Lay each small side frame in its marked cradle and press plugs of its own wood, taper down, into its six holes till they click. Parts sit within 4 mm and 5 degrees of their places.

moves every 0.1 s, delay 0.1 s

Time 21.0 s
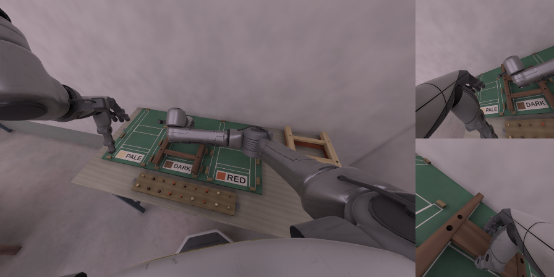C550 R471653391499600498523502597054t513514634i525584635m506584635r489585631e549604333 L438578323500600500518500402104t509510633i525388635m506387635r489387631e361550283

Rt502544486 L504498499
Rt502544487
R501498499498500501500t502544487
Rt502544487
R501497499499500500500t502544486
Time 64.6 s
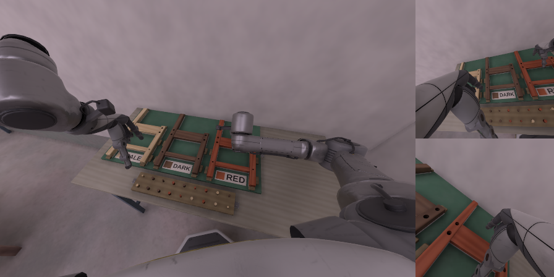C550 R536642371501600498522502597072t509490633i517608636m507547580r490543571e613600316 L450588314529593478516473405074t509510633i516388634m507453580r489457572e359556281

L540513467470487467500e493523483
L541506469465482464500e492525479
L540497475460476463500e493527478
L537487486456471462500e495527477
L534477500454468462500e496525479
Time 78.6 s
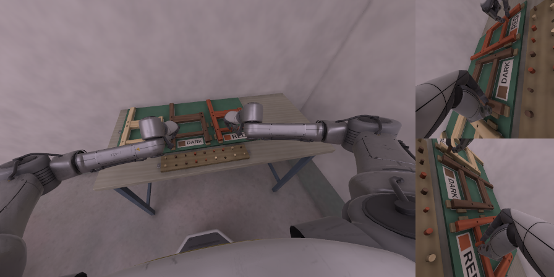C550 R536643392522595522429500570000t517539635i518561636m507548568r489546560e620579322 L453643373472595515452499413000t517461634i517438635m507451568r489453560e381592295

R515498554501511500500 L486498548501494500500e518492520
R515497554501510499500 L486498547501494500500e520493520
R515497554501511499500 L486497548501494500500t501491497m500500499e522492521
R514497553501511500500 L487498548501494500500e526493522
R514498553502511500500 L487498548501494500500e529493521
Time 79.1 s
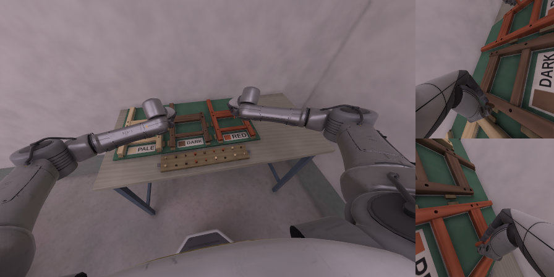C550 R545642423526595516446501584000t517539635i518561636m507548568r489546560e606578332 L445642401471595510463499407000t517461634i517438635m507451568r489453560e393586307

R515497553502510499500 L486498547502494500500e533493523
R514498551501510499500 L487498543502494500500
R512498547501509499500 L488498538501495501500
R509500536502507499500 L491500529501496501500
R507502525502505499500 L494503521t500491497
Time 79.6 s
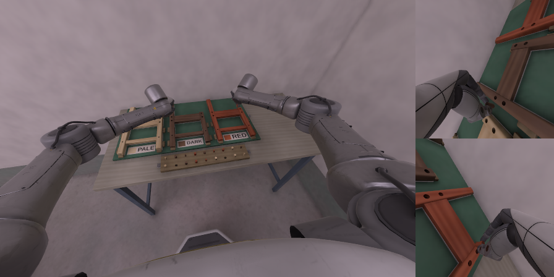C550 R553642450528595511462501592000t517539635i518561636m507548568r489546560e584577342 L439641424470595507472499404000t517461634i517438635m507451568r489453560e409582317

R504504512 L496506510t500491497
R501505503 L498506503t500491497
R500504499501500499500 Lt500491497
Lt500491497
Lt500491497
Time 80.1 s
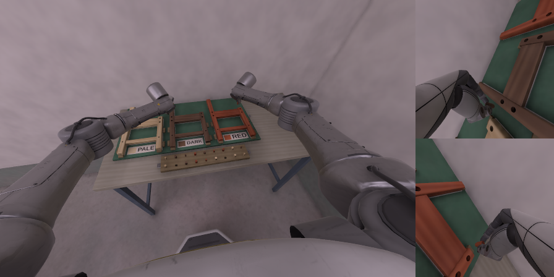C550 R555644455529595511465500594000t517539635i518561636m507548568r489546560e576579343 L438644428469595508473500404000t517461634i517438635m507451568r489453560e413583318

Lt500491498
Lt500491498
Lt500490497
R499498496 L499499498t500490497
R499498495 Lt500490497
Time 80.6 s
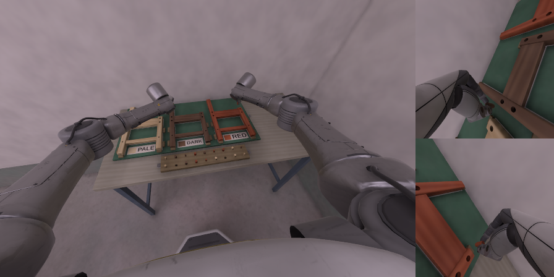C550 R555644455529595511465500594000t517539635i518561636m507548568r489546560e576579343 L438644428469595508473500404000t517461634i517438635m507451568r489453560e413583318

L499499497t500491497
Lt500491497
L499499498t500491497
Lt500491497
R503501494 L503501498501500499500t500491497
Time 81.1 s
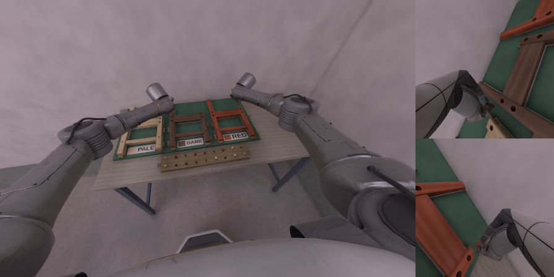C550 R554644455529595511465500594000t517539635i518561636m507548568r489546560e577579343 L437644428469595508473500404000t517461634i517438635m507451568r489453560e412583318

R508504488501500500500 L508505498503500499500t500491497
R512506485502500501500 L511508497504500499500t500491497
R511506485502500501500 L512507497504500499500t500491497
R507507489 L508506498t500491497
R502507494 L503507498501500500500t500490497
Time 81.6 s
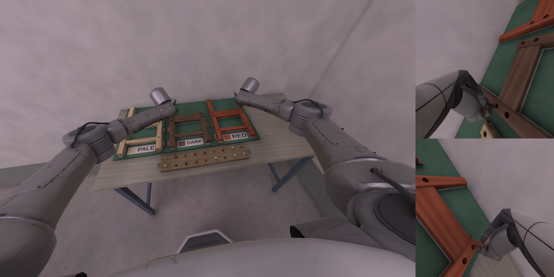C550 R559647450529595513465497594000t517539635i518561636m507548568r489546560e588582339 L442647428471595513474505404000t517461634i517438635m507451568r489453560e414587317

R500506498 L499507499t500490497
R500504500 L497506500t500491498
R500503499 L498503500t500491498
L500501498t500490497
R499500498 L500500498t500490497
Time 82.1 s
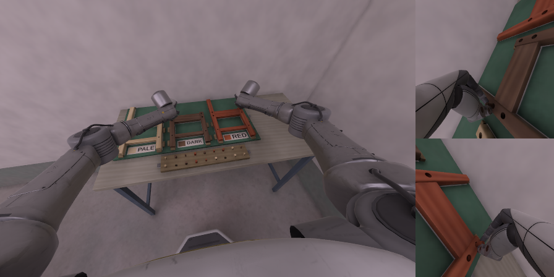C550 R559650450529595513465498594000t517539635i518561636m507548568r489546560e587583339 L442650429471595513474505404000t517461635i517438635m507451568r489453560e415589317

Lt500491497
Lt500491497
Lt500491497
Lt500491497
Rt503514496i501486495r500501500 L500500498t501487496i502513496
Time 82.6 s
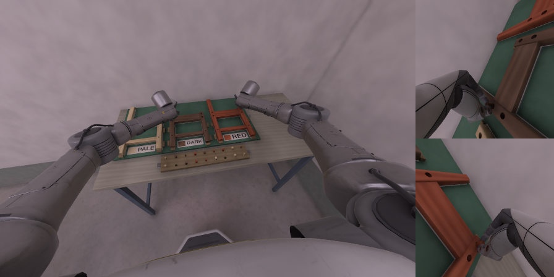C550 R559651450529595513465498594000t517539635i518561636m507548568r489546560e586583339 L442650429470595513474505404000t517461634i517438635m507451568r489453560e416589317

R500500498t504515495i502485494 L500501498t501486495
R500501498500501500500 L499502498500499500500t501486495
R500501498500503500500e492500502 L499502498500496500500t501486495i503514495
R500501498500508500500e488501503 L499502498500492500500t501486496
R500501499500514500500 L499502498500486500500t500487496i502514495
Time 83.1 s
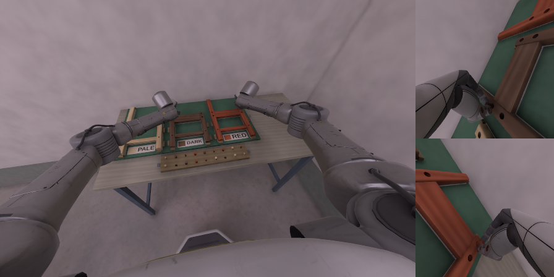C550 R559651450529595512468497595000t517539634i518561636m507548568r489547560e586583340 L442651429470595512477505403000t517460634i518438636m507451567r489453560e416589318

R499501499500518500500 L499502499500482500500t500487496
R499501499500520499500 L500502499500481500500t501486496
R500501499500516499500 L500502499500485500500t500486495
R499500498 L499501498500492500500t501486495
Lt501486495
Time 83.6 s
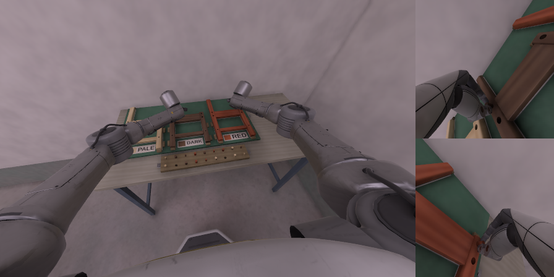C550 R559651450531595504495498600000t517539634i518561636m507548568r489547560e577585341 L442651429468595504504505400000t517460634i517438636m507451567r489453560e426590319

Lt501486495
Lt501486495
Rt502507498i501492498 Lt500493498i501507498
R500499498t500499500i500499500 L499500498t500501500i500501500
Ri500501500 Li500499500
hold
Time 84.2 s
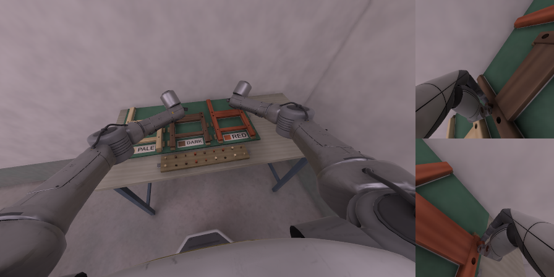C550 R559651450532595504496498600001t516538635i517562636m507548568r489547560e577585341 L442651429468595504505505400001t517462634i517437636m507451567r489453560e427590319

Rt500499500i500501500 L499499498t500501500i500499500
hold
Rt499496499i499505499m500500501 Lt499505500i499495500m500500501
Rt499495499i499506499m500500502r500498505 Lt499505500m500500502r500502505
R500497497t499496500m500499507 L499497498m500502507
R500495497500500501500m500499505r500499506 L499495498500500499500m500503507r500501506
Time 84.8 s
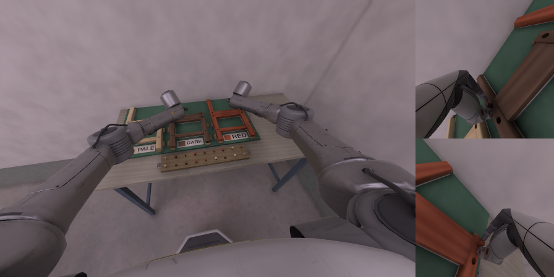C550 R559652450532595504496498600009t516533634i517568635m507548570r489545563e577585341 L442652429468595503505505400009t516467634i516432636m507451569r489454563e427590319

R500491498500500505500m500499507r500499506 L499492498499500495500m500501507r500501506
R501487498499499510500i500499500m500500506r500499505 L497488498499501490500
R502486496498498513500 L496487496499502487500m499499504r500501503e481493499
R503488492498498514500r500499502 L497489492498503486500
R502493489498498514500m499500501 L497493489498503485500m500500502
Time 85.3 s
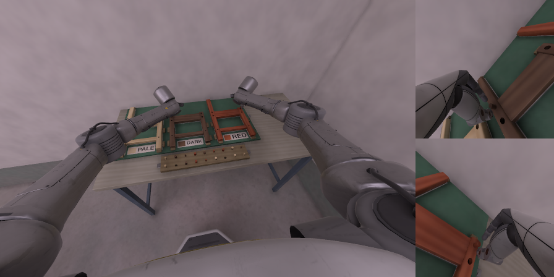C550 R560647449515599502494499600010t515532634i517569635m507547579r489544571e586583339 L442647428484599502503503400009t516468634i516431636m507453579r489456571e418588318

R502497488498497514500 L498497487498502485500r500500501
R501500489498498511500 L498500489498501488500m500500501
R500502494499499506500 L499503494499501494500
R500503497 L499503498
L499501499
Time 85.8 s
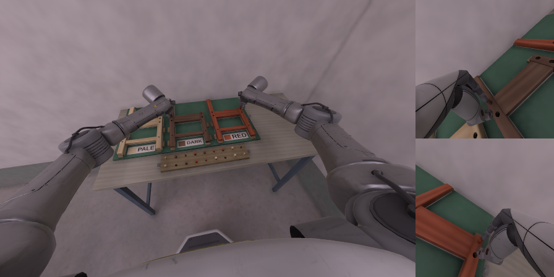C550 R560647446500600500491500600010t515532634i517569635m506547580r489543572e593583337 L442647424500600500501500400009t516468634i516431636m507453580r489456571e411589315

hold
hold
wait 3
R499498499
R499498500
hold
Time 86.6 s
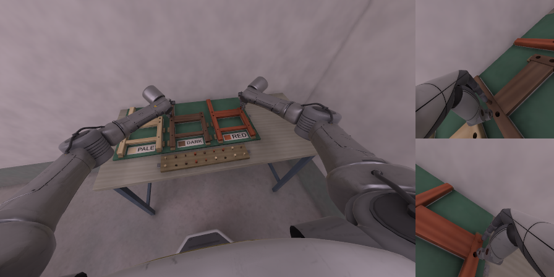C550 R560647446500600500491500600010t515532634i517569635m506547580r489543572e592583337 L442647424500600500501500400009t516468634i516431636m507453580r489456572e411590315

R499499498
hold
L499500498
R500502498 L499502498
R501505498 L499505498
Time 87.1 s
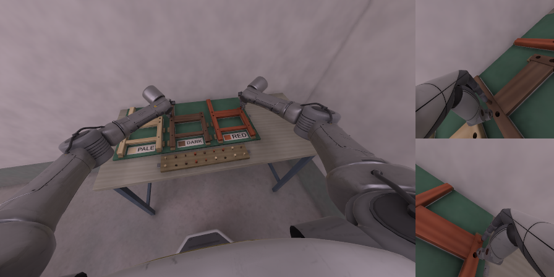C550 R560647446500600500491500600010t515532634i517569635m506547580r489543572e592584337 L442648424500600500501500400009t516468634i516431636m507453580r489456572e411590315

R501508498 L499507498
R501511498e491502502 L498511497
R501513498i499502501 L497513498i500499500
R502515498 L497516498
R501515498
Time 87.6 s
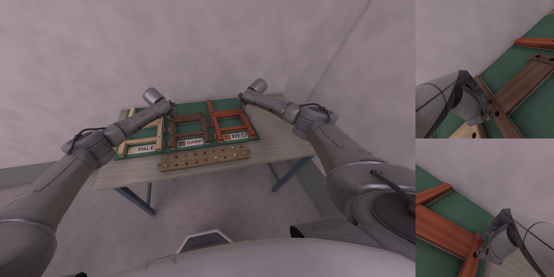C550 R560649447499600501491498600010t515532634i517568635m506547580r489543572e591584339 L441649426500600502501502400008t516468634i517433635m507453580r489456572e412591316

Li499497501
Ri498503501 Li499496501
L498514497
hold
R502510497 L499514498i499495502
R502508497i498504501
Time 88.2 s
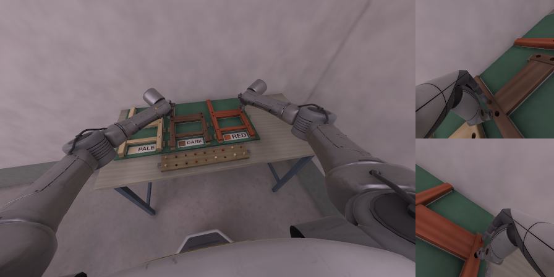C550 R560650448499600502491498600009t515532634i516568635m506547580r489543572e590585339 L441649426500600503500503400008t516468634i517433634m507453580r489456572e412591317

R501506498 L499514498i499494502
R501504498 L498512499i499495502
R501502498i498504501 Li499494502
R500500498 L497512497i499492502
R500499499i499503501 L498512495
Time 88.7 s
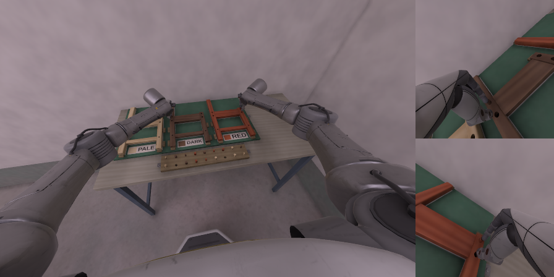C550 R560649447500600501491499600010t515532634i516569636m506547580r489543572e591584339 L441650426500600502501502400008t516468634i517434635m507453580r489456572e413591317

R499497499 L498512494i498490502
Ri499502500
Ri500499499 Li498491502
Ri501498499 Li498491502
Ri501498500 Li498490502
Ri501499500
hold
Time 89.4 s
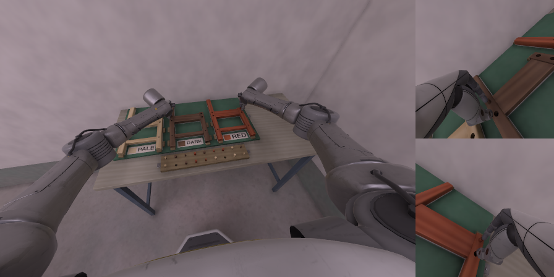C550 R560649446500600500491500600011t515532634i517570636m506547580r489543572e591584338 L441650426500600502501502400009t516468634i516432635m507453580r489456572e411592316

R498500501
R498501501i499500500 Li498490502
Li498489502
hold
hold
R499493499500499500500 L500500497
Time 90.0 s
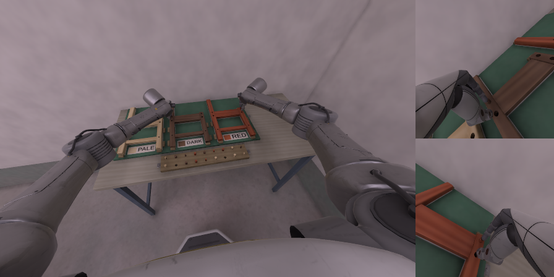C550 R559649447500600500491500600010t515532634i517569636m506547580r489543572e590584339 L441650426500600502501502400009t516468634i516432635m507453580r489456572e411592316

R499487498501498499500 L504489497
R500484494501495498500 L518483492499502502500
R502484488502492498500 L532481482500505503500i501504499
R504488481502489498500 L542488473500506504500i501508499e501502499
R506494477502488498500 L546495469500506504500i501508499e505505499
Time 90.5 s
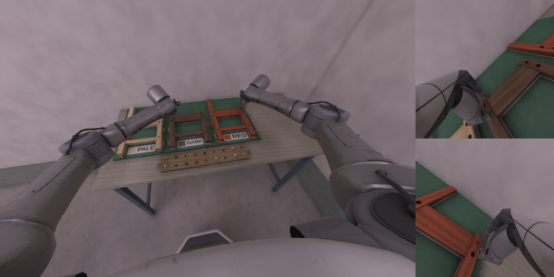C550 R560643443502600502483498598010t515532634i517569636m506547580r489543572e597581335 L451644420497600501496501400012t516468634i516425637m507453580r489456572e410591314

R506498476502487497500 L548501469500506504500e509508499
R505499477502487497500 L547502470501506503500
R505499477502488497500 L547502470501506503500
R505499476502488497500 L547501469500507503500
R506498475502487497500 L547501468500507504500
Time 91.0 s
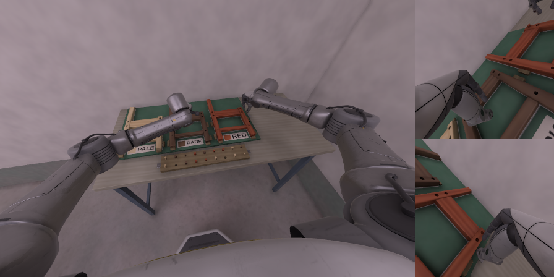C550 R564642432507599508461496592010t515532634i517569636m506547580r489543572e611579328 L475644405491599504486503401010t515468634i516431636m507453580r489456572e413595313

R506499475501487498500 L547501469501506504500
R506499476501488498500e517490489 L547501469501506504500e524504504
R506499476502488497500e516489489 L547501470500506503500e526502505
R506499476502488497500 L547500470500506503500e528502504
R505499476502487497500 L547501469500506504500
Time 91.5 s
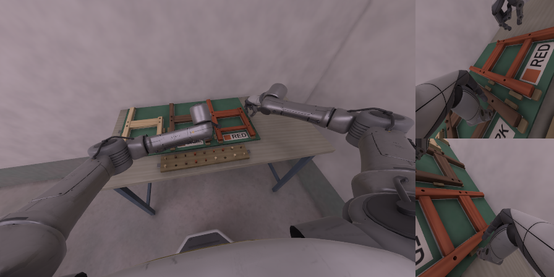C550 R567642420510599514441495580010t515532634i517569636m506547580r489543572e622575321 L500645389484599506475502403010t515468634i516431636m507453580r489456572e424599314

R505499476502487497500 L547500469501506504500
R506498476502488497500 L547501469501507504500
R506498476501488497500 L546501469501507504500
R506499476501488497500 L546500470501506503500e536499501
R506499476502487497500 L546500470501506503500e538498500
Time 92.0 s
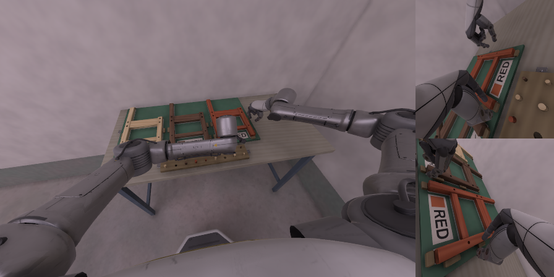C550 R570642409512597520424496565010t515532634i517569636m506547580r489543572e630570313 L524646374478597510463501407010t515468634i516431636m507453580r489456572e440601315

R506499476502487497500 L546501470501506504500e538490503
R506499476502488497500 L545504470501506504500e537478508
R505498477501489498500 L541507473501506503500e535470510
R504499480501490498500 L529513480500504502500e528476506
R504499483501491498500 L517518487500503501500e520486502
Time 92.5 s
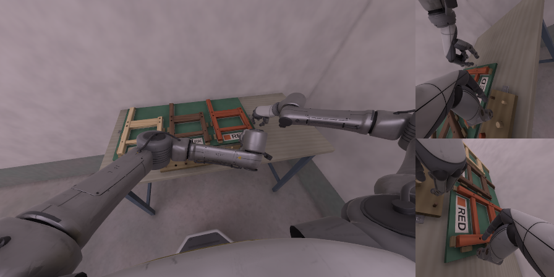C550 R573641397512596527411498545010t515532634i517569636m506547580r489543572e637561306 L548649359472595515454500411010t515468634i516431636m507453580r489456572e461591318

R502499486501493498500 L507518494e511494500
R502498489501495498500 L502515497e507496500
R500499492500497499500 L499511498
R500499495500498500500 L499507499
R500499497 L499503499
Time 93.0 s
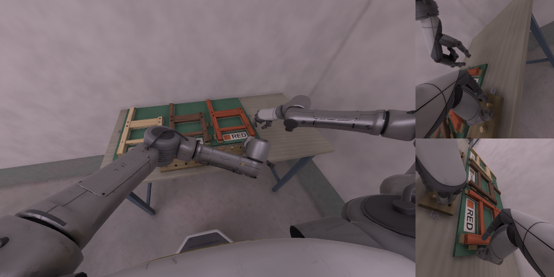C550 R575641392511595529407500537010t515532634i517569636m506547580r489543572e639558303 L550657358472595515452500412010t515468634i516431636m507453580r489456572e464590318

hold
hold
L499499499
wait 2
R499498498 L499499500
hold
R499498498
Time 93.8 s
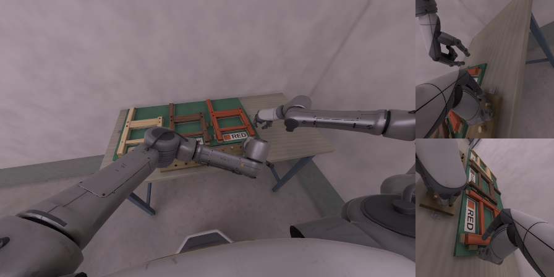C550 R575641392511595529407500537010t515532634i517569636m506547580r489543572e639558303 L550657358473595515452500412010t515468634i516431636m507453580r489456572e464590318

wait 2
Lt501496500i501505500e503496501
L499499500t501495500i501507500
Lt501495500i501507500e504494502
Lt501495500i501507500
Lt501495500i501507500
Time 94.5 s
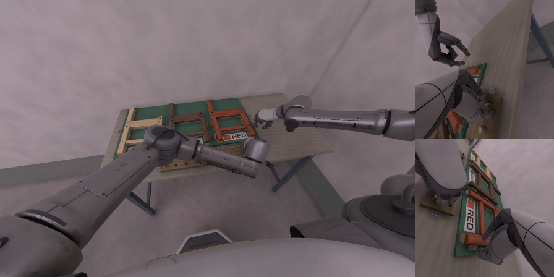C550 R575641392511595529407500537010t515532634i517569636m506547580r489543572e639558303 L550658358473595515452500412002t516463634i517437636m507453580r489456572e465588319

Lt501495500i501506499
Lt500497499i500505498
Lt501493497i501509496m500500497r500500497
Lt501491496i501510496
Lt501490497m500500496r500500497
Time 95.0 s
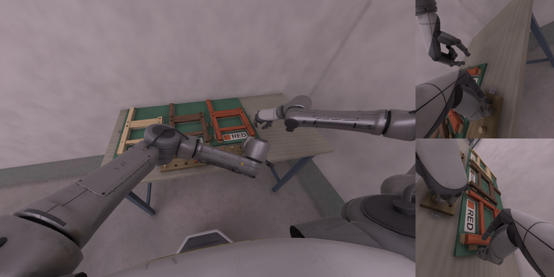C550 R575641392511595529407500537010t515532634i517569636m506547580r489543572e639558303 L550657359473595515452500412000t517461635i518442636m507453579r489456571e465588319

Lt501490497m500500497r500500497
Lt500492498i501508498m500500497r500500497
Lt500495499i501505499m500500497r500500497
Lt500496499m500500497r500499497
L500496499t500496499r500499499
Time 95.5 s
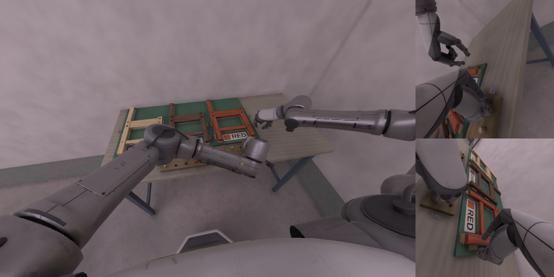C550 R575641392511595529407500537010t515532634i517569636m506547580r489543572e639558303 L550657359473595515452500412000t517460634i517441636m507453574r489456566e465588319

L499491499t500495499m500499500e503489504
L498483499e501485506
R498499498 L496477499500499500500e498487506
R490499495 L486472501500498500500e487493506
R481499492500501500500 L474471505500497500500e476493508
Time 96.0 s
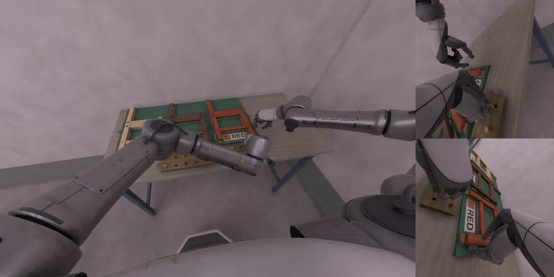C550 R575641391511595529407500537010t515532634i517569636m506547580r489543572e639558303 L549650359473595515453500412000t517461635i518442636m507452573r489455564e462582322

R472500488 L460479508500496500500e465494508
R466502485500502499500 L450490510500496500500t500494498i501506498m500501500e458496507
R461502484500503500500 L446497511499496500500t500493498i501507498e455497505
R459502483500503500500 L445499511499496501500t500492497i501508497m500500499r500500499e455497502
R459501482501503500500 L446498511500496501500t500491497i501509497m500499498r500499498e456498499
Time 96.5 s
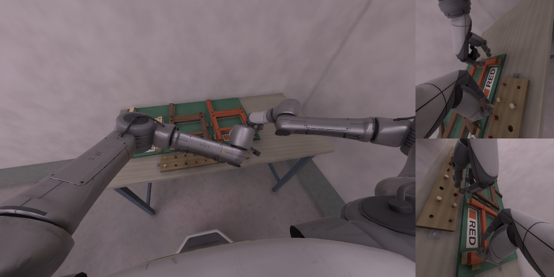C550 R561642386512595528408500540010t515532634i517569636m506547580r489543572e638566305 L529643363472595513458501409000t517461635i518442636m507453573r489455564e444580325

R458502482501502500500 L446498511500496501500t500491497i501509497m500500497e456496497
R458503482500502500500 L446499510500496500500t500491497m500500497r500499498e457495496
R457501483500502500500 L446499511500496500500t500491497r500499498e458494494
R457502483500503500500 L446499511500496500500t500491497m500499498e458495491
R457501482500503500500 L446497511499496500500t500491497e459494489
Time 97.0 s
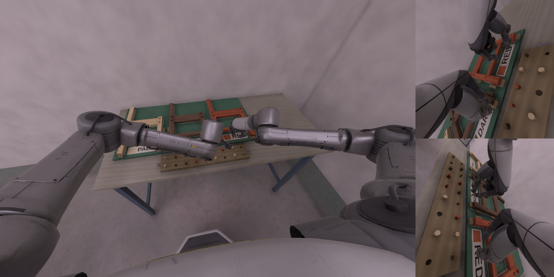C550 R540643377514595528410500544010t515532634i517569636m506547580r489543572e630581310 L501643369471595512465501406000t517460634i518442636m507452569r489454561e420578323

R458502482500503500500 L446498510499496501500t500491498e461493488
R458502482 L446498511500496501500t500491498e462491487
R458502482500502499500 L446498511500495500500t500491497e463492485
R458502482500503499500 L445498511500495500500t500491497r500500499e464493483
R458502483500503500500 L445498511500496500500t500491497e467492483
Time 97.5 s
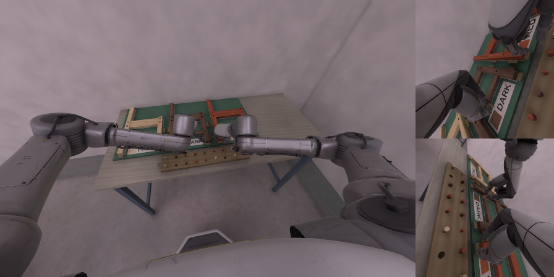C550 R516645368516595527413501549010t515532634i517569636m506547580r489543572e612598318 L471642376470595508473500404000t517460634i518442636m507451568r489453561e396574314

R460505483500502500500 L446498511500496500500t500491497e468491482
R467510486501502500500 L446498511500496500500t500491497e471491482
R475515489501502500500 L447498511500496501500t500491497e474493482
R485516493 L450498510501496501500t500491497e477492483
R493515496 L454499509501497500500t500491497e480494484
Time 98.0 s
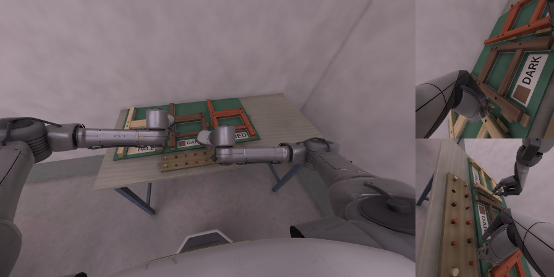C550 R499650361517595527415500553010t515532634i517569636m506547580r489543572e599608321 L443642382469595506479500402000t517460634i518442636m507451568r489453560e381569305

R497513498 L462501507500498500500t500491497e485497487
R499511498 L473503505500498500500t500491497e491499492
R500509499 L485505503t500491497
R501506499 L495505501t500491497
R501503499 L500503499t500491498
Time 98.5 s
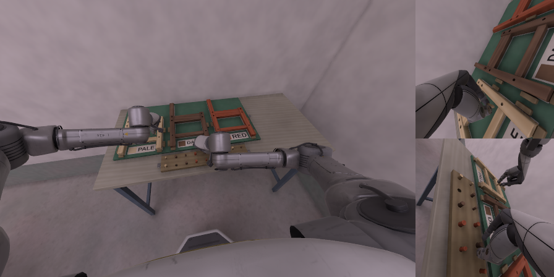C550 R498656361517595527415500553010t515532634i517569636m506547580r489543572e597611319 L428643385469595505483500401000t517460634i518442636m507451568r489453560e376568301

Lt500491498i502510497
Lt500491497
Lt500491497
Lt499491497
Lt499491497
